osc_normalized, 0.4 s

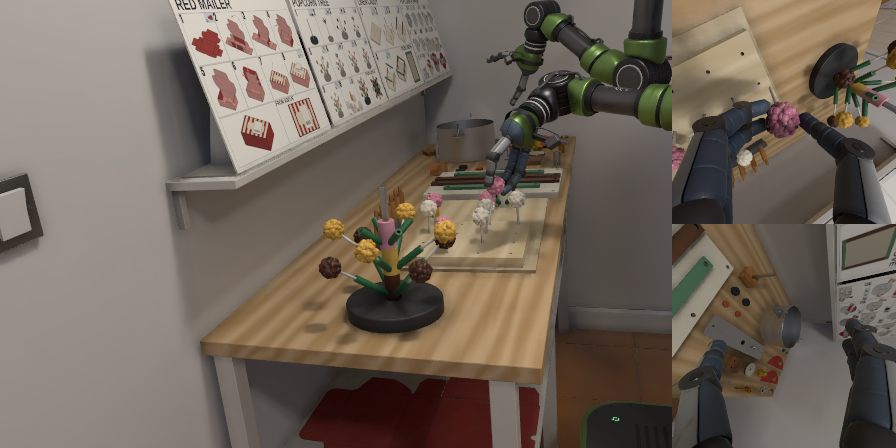R 458 -506 308, 68 -52 -52, 41 -31 86, 126, tips 0 -75 146, 12 74 147, -12 74 147. L 384 234 179, 42 35 -84, 32 81 50, 31, tips 0 24 144, 12 -23 146, -12 -24 146. Base. Camera 191 1496 507, 38 -88 -29, -92 -36 -12

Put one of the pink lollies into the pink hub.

[0.000, 0.000, 0.000, 0.000, 0.000, 0.000, -1.00, 0.000, 0.000, 0.000, 0.000, 0.000, 0.000, 0.000, 0.000, 0.000, 0.147, 0.411, 0.208, 0.265, -0.361, 0.064, 0.75, 0.000, 0.000, 0.000, 0.000, 0.000, 0.000, 0.000, 0.000, 0.000, 0.000, 0.000, 0.000]
